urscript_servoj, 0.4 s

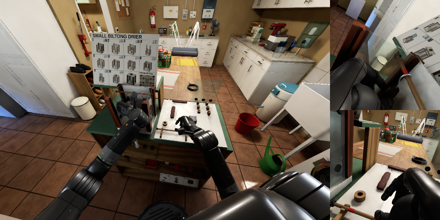R joints -9 12 2 134 6 -60 41, 430 -230 80, 51 33 -80, 83 -44 35, 9, tips 15 29 125, 15 65 125, 7 43 74, -10 40 66, -21 39 59. L joints 45 -1 -52 80 -37 -81 146, 640 2 173, 90 -31 -31, -33 -94 -2, 1, tips 15 -36 124, 16 -59 125, 7 -45 62, -10 -43 56, -22 -41 51. Torso joints 378. Base. Head -20 42. Camera 70 -29 576, 70 -25 -67, -34 -94 0
servoj([-0.1517, 0.2074, 0.0339, 2.3322, 0.1006, -1.0487, 0.7202]) # right
rq_move(230) # right
set_thumb([0.015, 0.029, 0.125]) # right
set_index([0.015, 0.065, 0.125]) # right
set_middle([0.007, 0.043, 0.074]) # right
set_ring([-0.010, 0.040, 0.066]) # right
set_little([-0.021, 0.039, 0.059]) # right
servoj([0.7878, -0.0252, -0.9033, 1.3983, -0.6373, -1.4052, 2.5417]) # left
rq_move(252) # left
set_thumb([0.015, -0.036, 0.124]) # left
set_index([0.016, -0.059, 0.125]) # left
set_middle([0.007, -0.045, 0.062]) # left
set_ring([-0.010, -0.043, 0.056]) # left
set_little([-0.022, -0.041, 0.051]) # left
set_torso([0.378])
set_base([0.000, 0.000, 0.0000])
set_head([-0.3422, 0.7367])

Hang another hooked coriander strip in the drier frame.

rq_move(231) # right
set_thumb([0.015, 0.030, 0.124]) # right
set_little([-0.021, 0.039, 0.060]) # right
servoj([0.7874, -0.0249, -0.9033, 1.3988, -0.6368, -1.4061, 2.5410]) # left
rq_move(249) # left
set_thumb([0.015, -0.035, 0.124]) # left
set_index([0.016, -0.060, 0.125]) # left
set_middle([0.007, -0.045, 0.063]) # left
set_ring([-0.011, -0.042, 0.056]) # left
set_little([-0.021, -0.041, 0.052]) # left
set_base([0.000, 0.000, 0.0001])
set_head([-0.3401, 0.7355])
